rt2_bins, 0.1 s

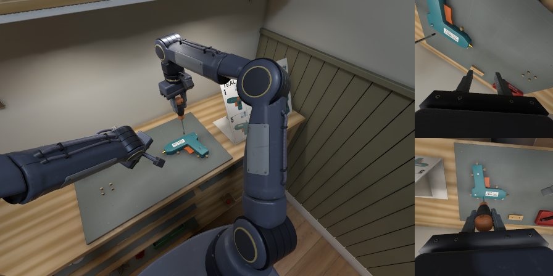R 568 -220 1036, 1 -1 -100, -23 97 -1, 33. L 491 -23 958, 52 -9 -85, -41 85 -34, 50. Base. Camera 41 -40 1487, 56 -33 -76, -50 -87 0

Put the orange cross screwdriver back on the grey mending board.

0 125 147 128 128 128 122 254 125 133 132 141 115 114 140 128 128 128
